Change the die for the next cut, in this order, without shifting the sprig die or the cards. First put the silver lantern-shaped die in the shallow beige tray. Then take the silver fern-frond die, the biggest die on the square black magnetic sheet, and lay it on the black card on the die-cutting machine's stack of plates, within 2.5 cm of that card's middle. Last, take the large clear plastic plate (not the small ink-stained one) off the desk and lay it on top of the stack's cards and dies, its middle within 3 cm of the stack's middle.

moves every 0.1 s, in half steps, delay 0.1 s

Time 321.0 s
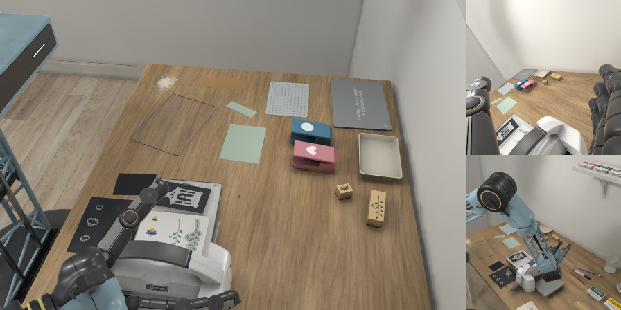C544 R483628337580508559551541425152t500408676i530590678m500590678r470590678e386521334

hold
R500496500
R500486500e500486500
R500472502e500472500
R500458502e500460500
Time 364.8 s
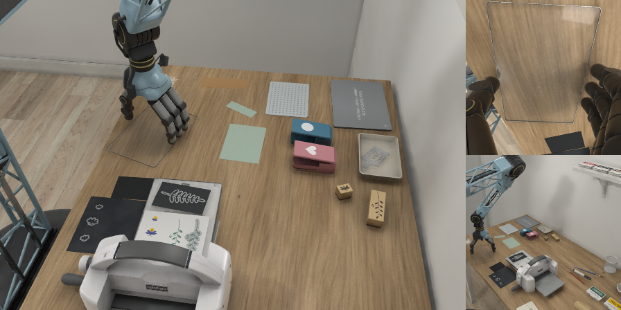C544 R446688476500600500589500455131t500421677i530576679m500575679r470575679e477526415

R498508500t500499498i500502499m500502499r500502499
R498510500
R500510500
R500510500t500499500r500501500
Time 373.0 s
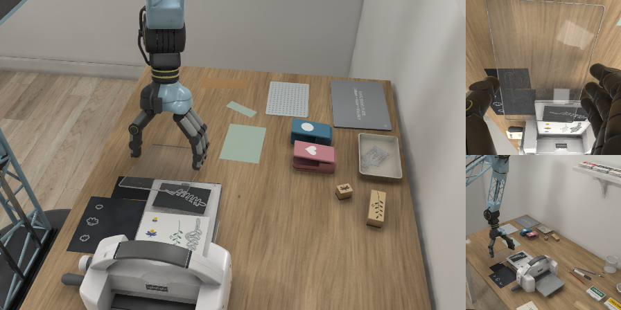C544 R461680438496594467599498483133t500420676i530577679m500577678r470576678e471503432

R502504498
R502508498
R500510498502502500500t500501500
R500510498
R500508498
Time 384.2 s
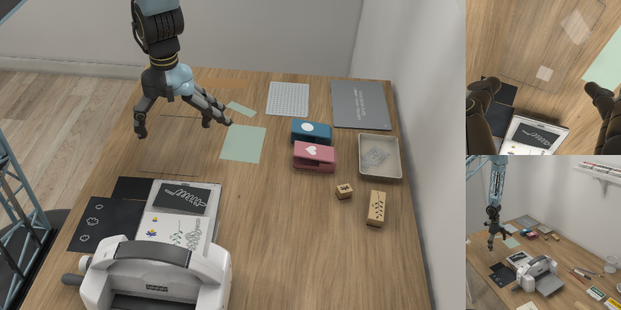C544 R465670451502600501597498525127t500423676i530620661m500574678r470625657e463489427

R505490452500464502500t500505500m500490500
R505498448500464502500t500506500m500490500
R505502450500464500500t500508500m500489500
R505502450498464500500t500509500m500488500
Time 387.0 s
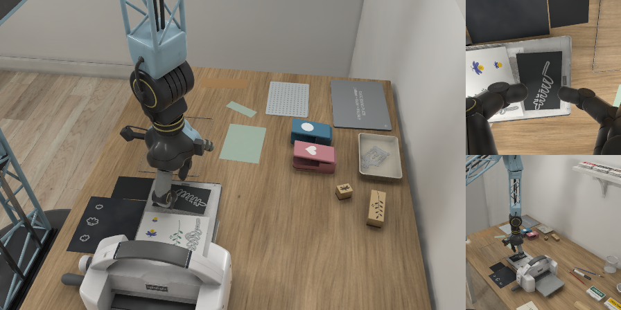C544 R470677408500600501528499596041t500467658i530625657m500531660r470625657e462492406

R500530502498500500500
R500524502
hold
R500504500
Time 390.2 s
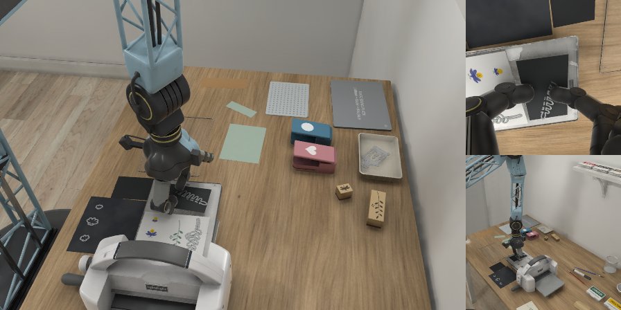C544 R469681406502600503532497595017t500476656i530623658m500516657r470620662e462497398

Rt500500501i500502498m500505502r500503497
Rm500503501r500505496
Ri500502498
Ri500504496
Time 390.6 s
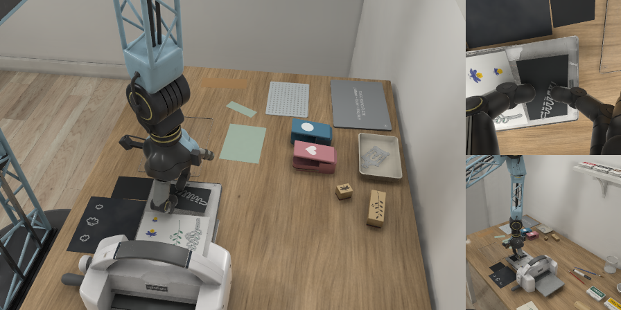C544 R469681406502600503532497595020t500477658i530621660m500520659r470623658e462497398

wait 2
R502502500
R506504499
R506506499
hold
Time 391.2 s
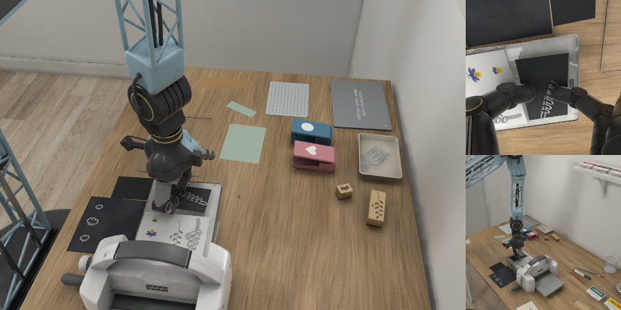C544 R470681406502600503532497595021t500477658i530622660m500521660r470625657e462497399

R500502500
R500502498
R500504500
R500504500
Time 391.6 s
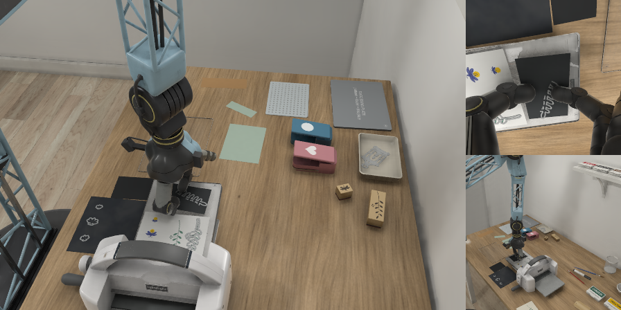C544 R470682405501600503532497595021t500477658i530622660m500521660r470625657e463498399

hold
R500502500
R500502500
R500504500
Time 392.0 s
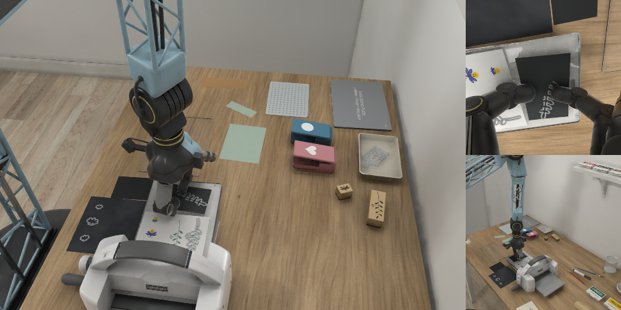C544 R470683405501600503532497595021t500477658i530622660m500521660r470625657e463499398

hold
R500504500
hold
R500504500
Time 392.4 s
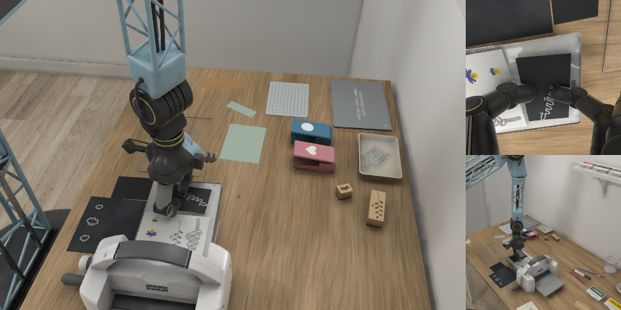C544 R470683405502600503532497595020t500477657i530622660m500521660r470625657e463499398

R500500500t500500501
hold
hold
hold
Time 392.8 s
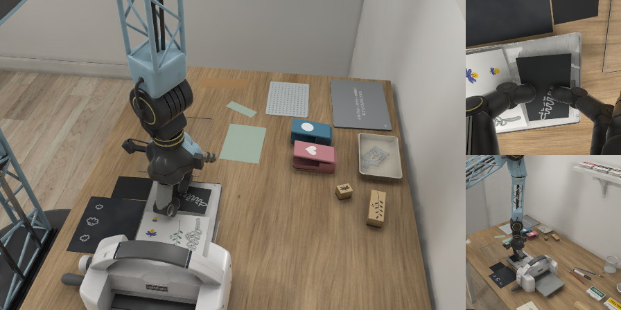C544 R470683405502600502532497595020t500477658i530622660m500521660r470625657e463499398

hold
Rt500499501
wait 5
Rt500497501m500502500
R500502502
R501502504t500495501m500503500
R501502504t500495501
R501502504t500495501m500503500
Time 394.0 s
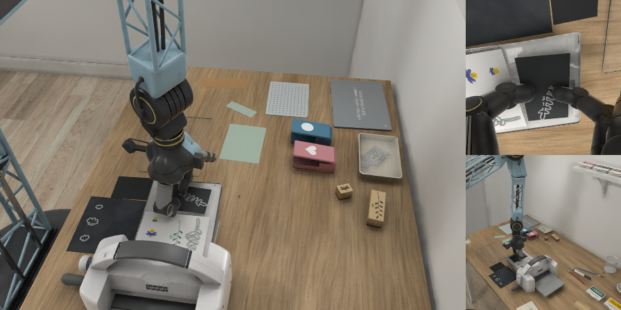C544 R470683406501600502532497595024t500475658i530622660m500522660r470625657e463499399

Rt500494501m500503500
R500502502
R500502502
Rm500501501
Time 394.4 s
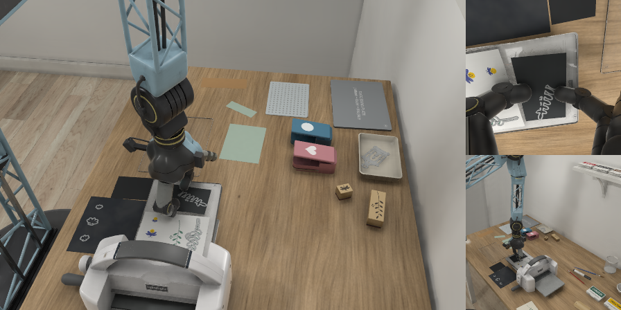C544 R470683406501600502532497595031t500471657i530622660m500525659r470625657e464499399

Rt500498502
hold
Rt500499502
hold
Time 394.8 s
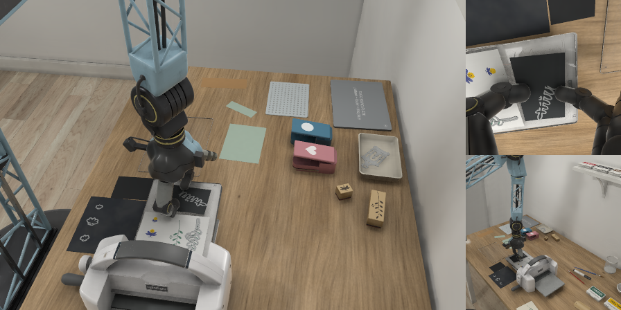C544 R470683407501600502532497595033t500470658i530622660m500526660r470625657e464499400

R500498500
R500490500t500500501
R500488500500506500500t500500501
R500490500500514500500t500502500
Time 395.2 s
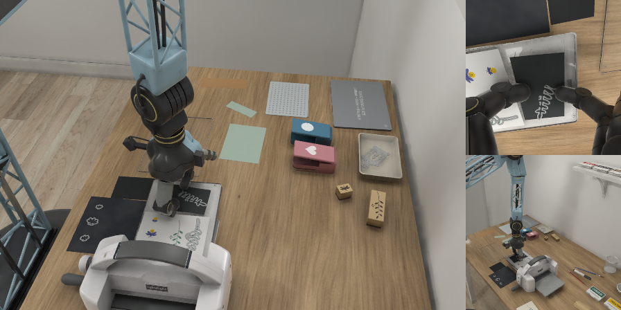C544 R471682407501600502532497595034t500469659i530622660m500526660r470625657e463498400

R500496500500520502500t500502499i500503497m500499500
R498500498500526502500t500502499
R498500500500528502500
R498500500500530500500
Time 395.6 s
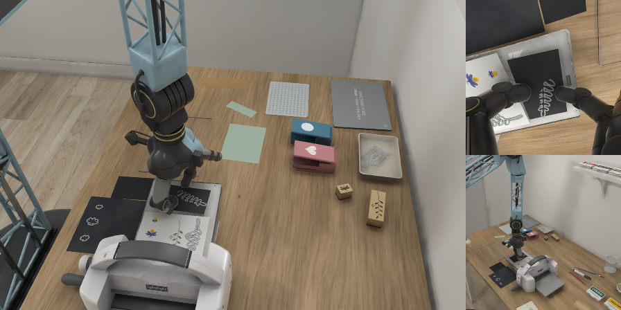C544 R470681407501600502545498589031t500471658i530621660m500526660r470625657e463497401

R500500500500530500500t500500499
R500500498500530502500t500502499i500503498m500496499r500498502
R500500500500530502500t500499500i500504496m500499500r500499500
R498500500498530500500t500501500r500500499
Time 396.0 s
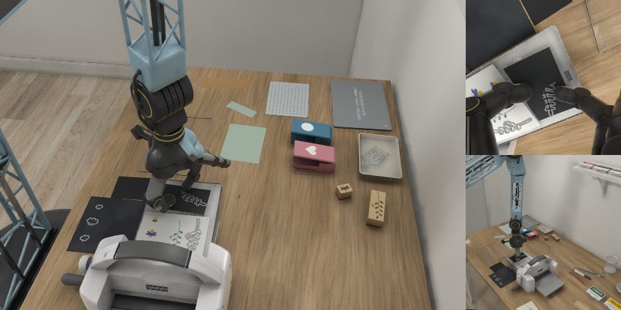C544 R470681406501600502563498577030t500472658i530621660m500525660r470625657e463497400

R498500498498528500500t500499500i500502498r500501499
R498498498500528502500t500502500r500503497
R500498500500530502500r500503497
R500500500500530500500r500505496
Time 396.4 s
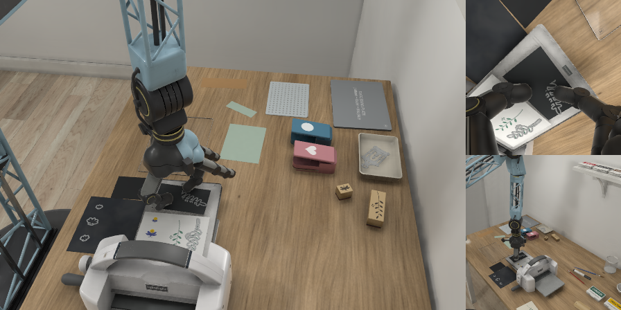C544 R470681406501600501579499562029t500472658i530625657m500524660r470621660e463497401

R498500500500530500500r500503497
R498500500500528502500m500499500r500504496
R500500500500526502500
R500500500498520500500r500501499
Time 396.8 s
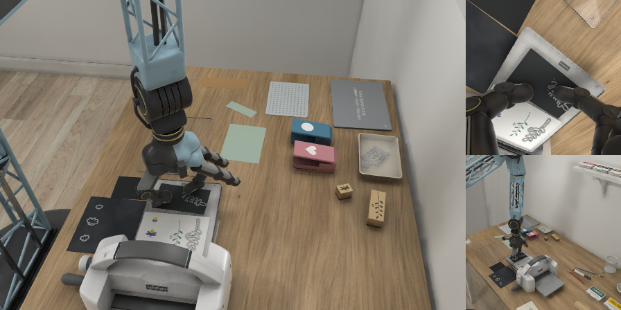C544 R470681406500600501590499543027t500474658i530625657m500524660r470623658e463497400

R498500498498512500500
hold
hold
hold
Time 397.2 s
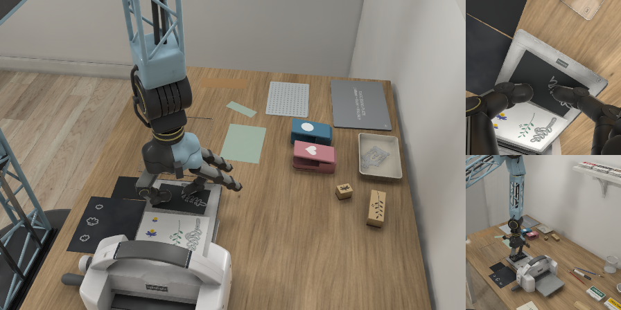C544 R470681406500600500594500534026t500474658i530625657m500523660r470625657e463497401

hold
hold
hold
hold
hold
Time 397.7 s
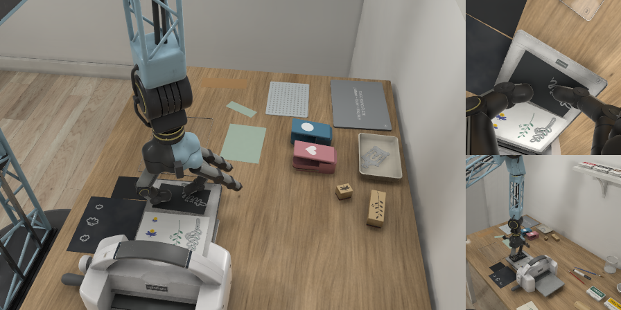C544 R470681406500600500594500534026t500474658i530625657m500523660r470625657e463497401

R502504498503502496500
R503506496503502494500
R501506494
hold
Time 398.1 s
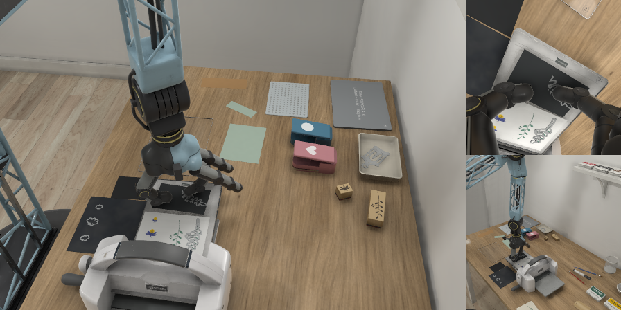C544 R470682405502600501594497533026t500474658i530625657m500523660r470625657e462498395

R502502502
hold
R500504498
hold
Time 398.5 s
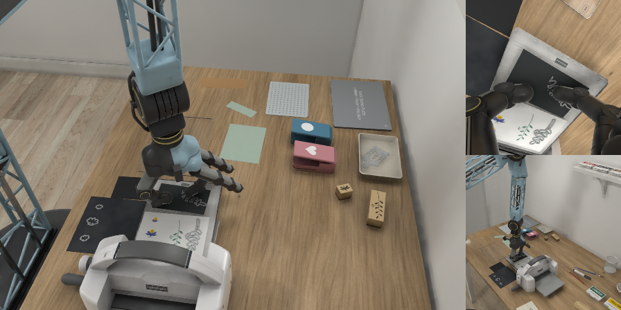C544 R470682405503600501594497533026t500474658i530625657m500523660r470625657e461499394

Re497504490
R498502500
R498504500
hold
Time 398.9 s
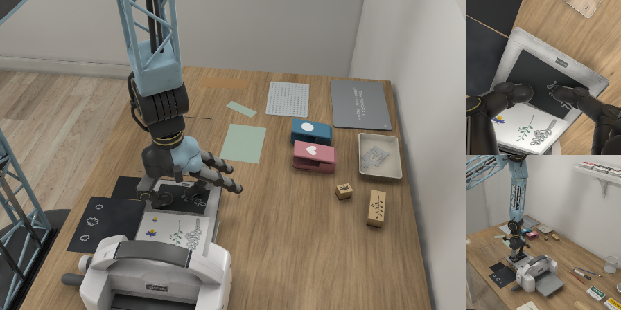C544 R470683405503600501594497533026t500474658i530625657m500523660r470625657e461499392

R500502500
R500500500
hold
hold
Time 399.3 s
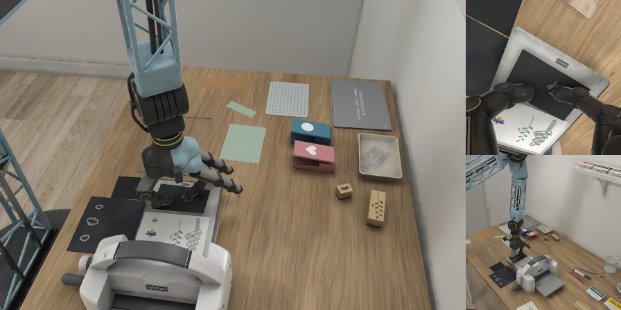C544 R470683405503600501594497533026t500474658i530625657m500523660r470625657e461500392

hold
Rm500501500
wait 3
R500502500t500498500m500502500
R502502500
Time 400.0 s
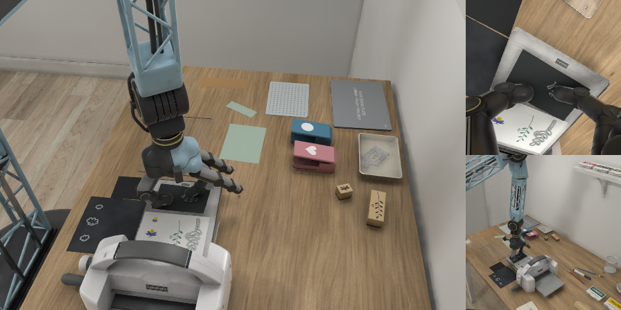C544 R470683405503600501594497533027t500474658i530625657m500524660r470625657e461500392

R504502501t500497500m500502500
R504502503t500496501m500503500
R504502503t500496501
R504502501t500495501m500505501
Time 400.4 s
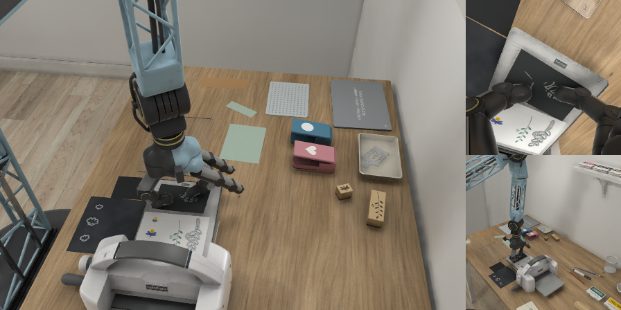C544 R471683406503600501594497533031t500471657i530625657m500526659r470625657e462500393

R504502501t500495501
Rm500504501
hold
hold
hold
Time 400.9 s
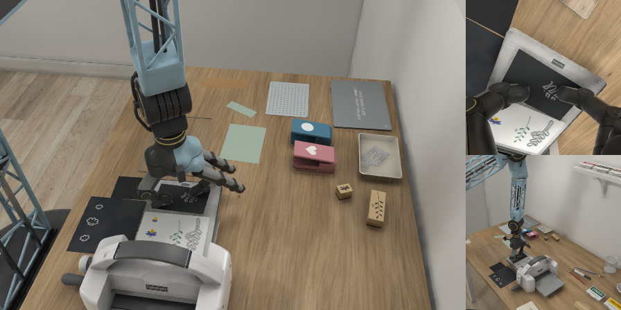C544 R471683406503600501594497533038t500468657i530625657m500529660r470625657e462500394

hold
R498492500
R498486498500498500500t500499502
R500488498500492500500t500500501m500500501
R502494498500484500500t500502500m500499500
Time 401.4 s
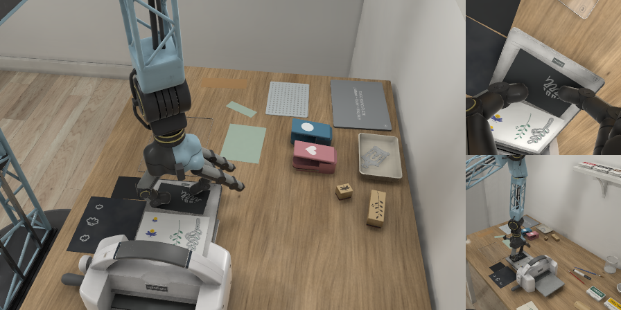C544 R471681406503600501594497534041t500467659i530625657m500531660r470625657e461498394

R504498501500476500500
R504498501500472500500m500498499
R504498501500470500500
R506500499498468502500m500499500
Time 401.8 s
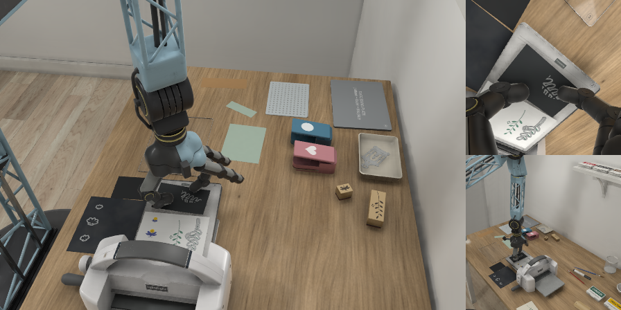C544 R472681406502600502586497550038t500468658i530625657m500529660r470625657e462497397

R506500501498468502500
R506500503500468500500
R504500499500470500500
R505500497500470500500
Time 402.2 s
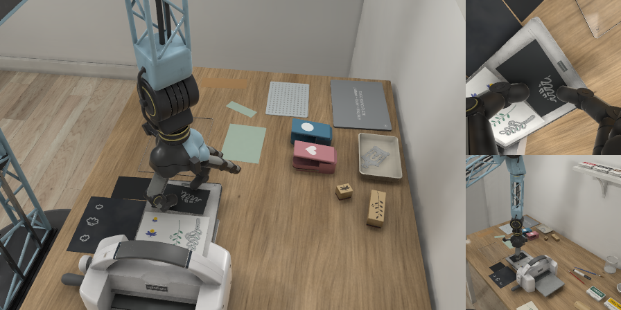C544 R473681406501600502572498569037t500468658i530625657m500529660r470625657e463497401

R506500503500470500500
R504500503498468500500
R504500501498468500500
R504500501500468500500
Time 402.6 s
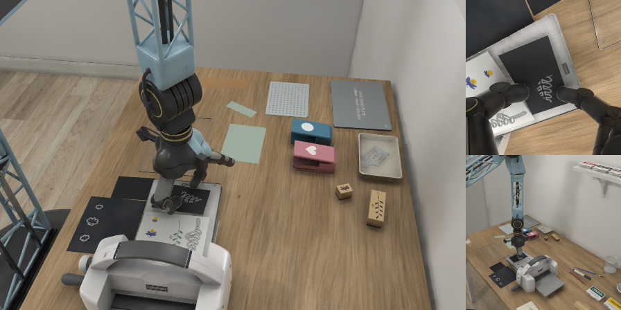C544 R474681406501600501554499584037t500468658i530625657m500529660r470625657e464497404

R504500501500470500500
R504500499500470500500
R506498501498470502500
R506498501498470502500
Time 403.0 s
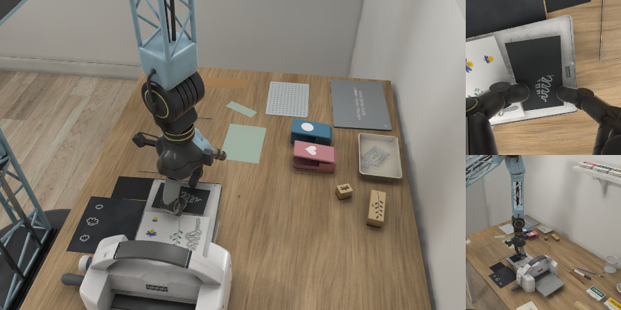C544 R475681406501600501533499594037t500468658i530625657m500529660r470625657e464497405

R504500501500476500500
R502500498500484500500
R502500498500492500500
hold
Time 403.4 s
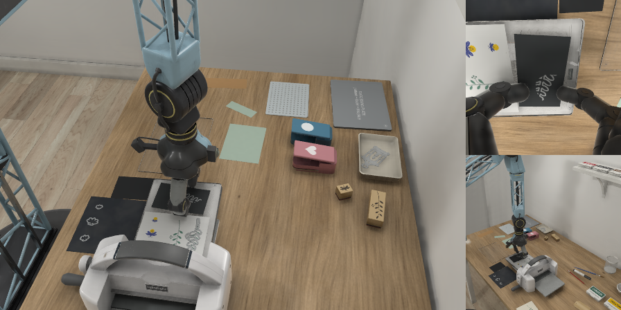C544 R476681406500600500518500598037t500468658i530625657m500529660r470625657e465497408

hold
hold
hold
hold
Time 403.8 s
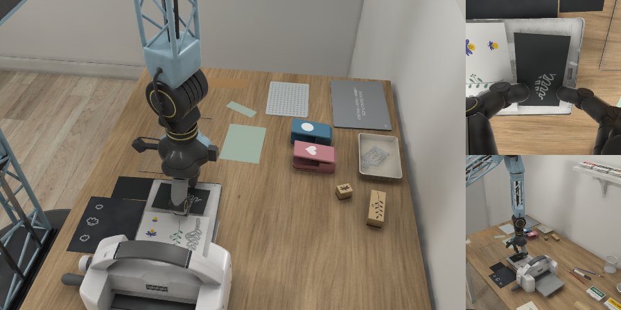C544 R476681406500600500518500598037t500468658i530625657m500529660r470625657e465497408

hold
R486500502
R471500506
R456498508
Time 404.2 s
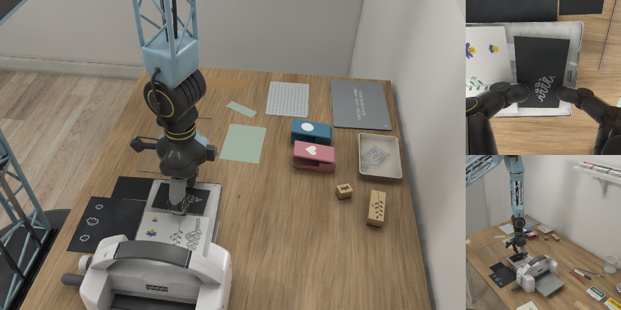C544 R474681406500600500518500598037t500468658i530625657m500529660r470625657e465497408

R450498509
R461504507
R475510503
R490510501
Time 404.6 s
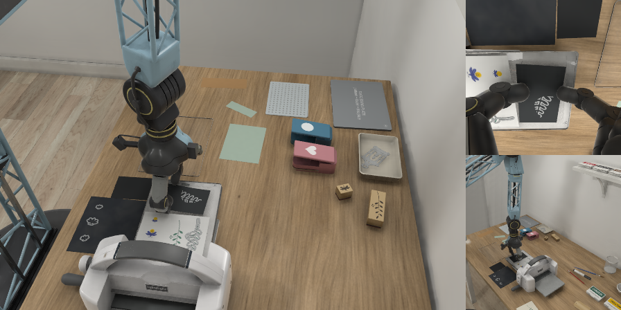C544 R466681408500600500518500598037t500468658i530625657m500529660r470625657e464497405

hold
hold
hold
hold
R500502500
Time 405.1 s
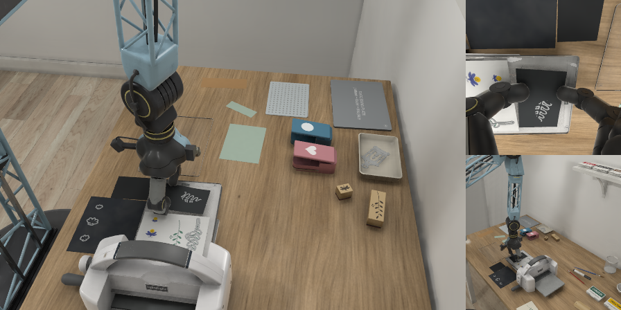C544 R465682408500600500518500598037t500468658i530625657m500529660r470625657e464498404

hold
R498504500
hold
R500504502
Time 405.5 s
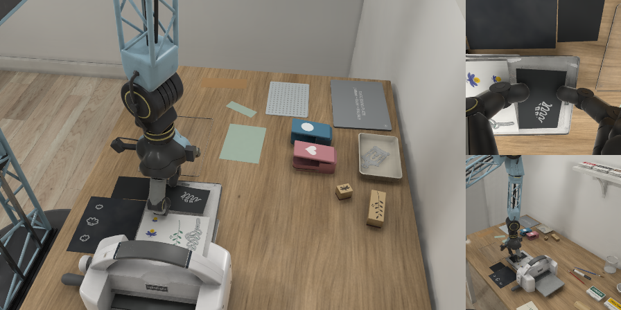C544 R465683408500600500518500598037t500468658i530625657m500529660r470625657e464498403

hold
R500504500
R500500500
hold
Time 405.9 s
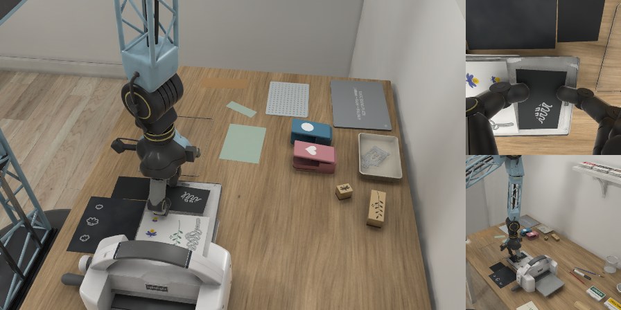C544 R465683408500600500518500598037t500469658i530625657m500529660r470625657e465499403

hold
hold
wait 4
R500502500
R504502499t500501499
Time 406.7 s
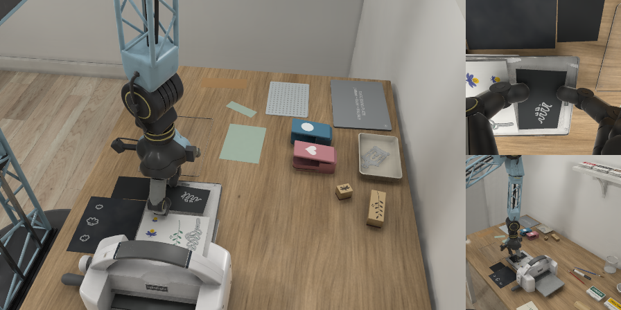C544 R465683408500600500518500598037t500469658i530625657m500529660r470625657e465499403

R508502497
R512502498
R512502498
R512502498
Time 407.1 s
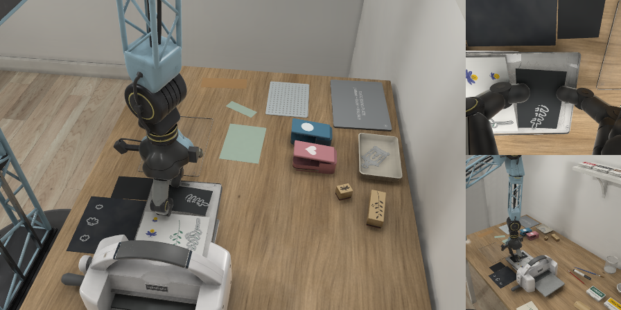C544 R467683408500600500518500598036t500469657i530625657m500529660r470625657e465499404

R512502498m500501500
R512502498t500499501
R510502497m500501501
hold
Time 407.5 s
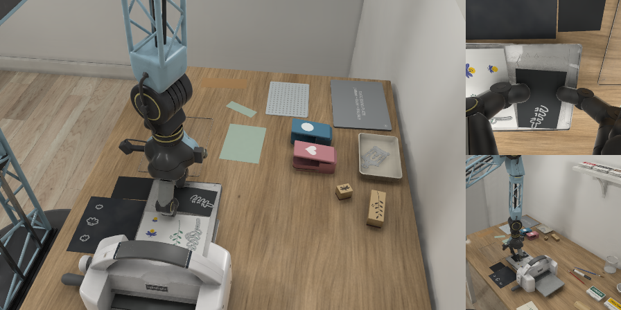C544 R469683407500600500518500598036t500469657i530625657m500529659r470625657e465499405

R502502498
hold
Rt500499501
R500498500
R500492500m500502501
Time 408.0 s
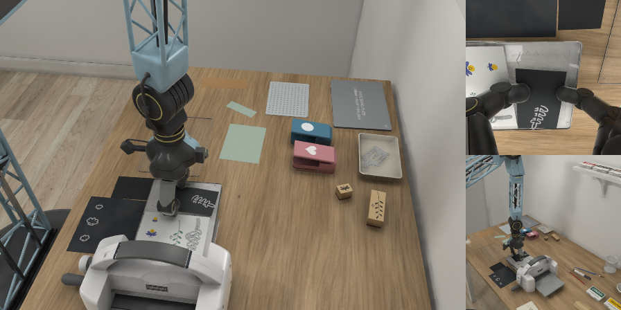C544 R470683407500600500518500598036t500469657i530625657m500528660r470625657e465499405

R500484498500502500500
R504472499500512500500m500501500
R506464499500522500500m500499500
R506464499500530500500
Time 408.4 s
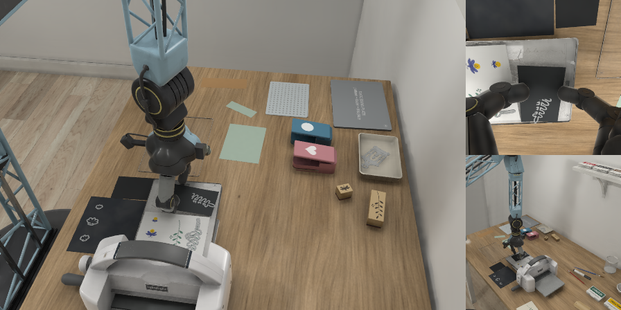C544 R470679407500600500524500597038t500469658i530625657m500530660r470625657e464496406

R506468499500532500500
R504480499500520500500
hold
hold
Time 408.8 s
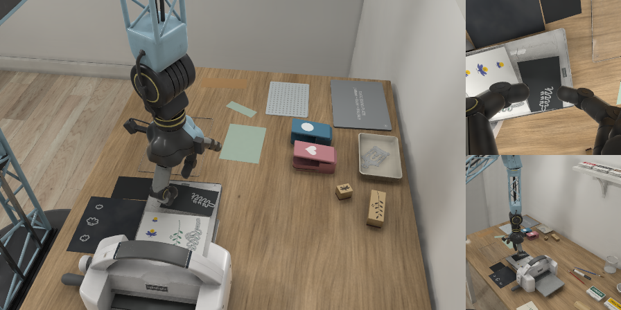C544 R471673407501600500540499592037t500468658i530625657m500529660r470625657e460490408

hold
Rt500497503m500503503
Rt500484514m500517513
Rt500461520m500540519
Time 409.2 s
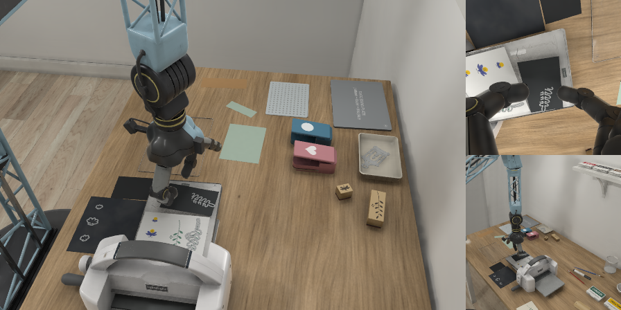C544 R471674407500600500540499592041t500467660i530625657m500531663r470625657e460490408

Rt500450515m500550514
Rt500460505m500541504
Rm500522498
Rt500487497
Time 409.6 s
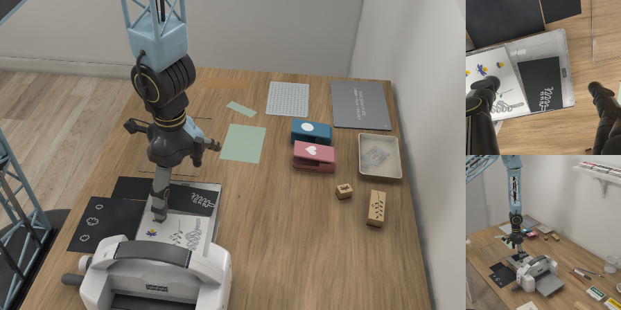C544 R471674407500600500540499592146t500416679i530625657m500586679r470625657e460490408

hold
hold
R500500500500506500500t500500499m500499500
R502500498500512500500t500505502i500498502m500492503r500498502
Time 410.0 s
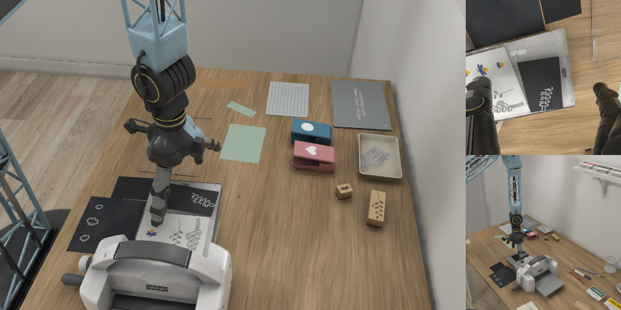C544 R471674407500600500540499592152t500407676i530625657m500590678r470625657e460490408

R502500498500520500500t500501500i500501500m500499500r500501500
R505502497500528500500t500503499m500498499
R505502497500532500500t500506498m500496498
R505500497500534500500t500509499m500492499r500499500
